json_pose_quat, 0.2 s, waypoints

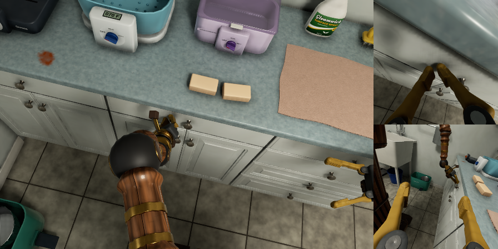R 450 -106 959, -15 96 -23, 99 15 1, 100. L 610 366 761, 82 0 -58, 41 -71 58, 7. Camera 164 307 1686, 43 0 -90, 21 -97 10
{"right": {"position": [0.450, -0.106, 0.959], "rotation": [0.469, -0.509, -0.596, -0.407], "gripper": 0.100}, "left": {"position": [0.610, 0.366, 0.761], "rotation": [0.175, 0.820, 0.341, 0.425], "gripper": 0.007}}

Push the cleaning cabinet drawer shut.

{"left": {"position": [0.585, 0.365, 0.771], "rotation": [0.176, 0.820, 0.337, 0.428], "gripper": 0.037}}
